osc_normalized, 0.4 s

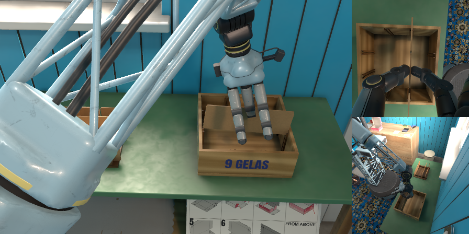R 690 -409 172, -1 -28 -96, -100 6 -1, 0, tips 0 -12 175, 30 126 156, 0 9 176, -30 126 156. Camera -69 -206 773, 77 -1 -64, -1 -100 0

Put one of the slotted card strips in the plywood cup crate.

[0.002, 0.018, -0.128, -0.076, 0.003, 0.000, 1.00, 0.000, 0.000, 0.000, 0.000, 0.000, 0.000, 0.000, 0.000, 0.000, 0.000, 0.000, 0.000]
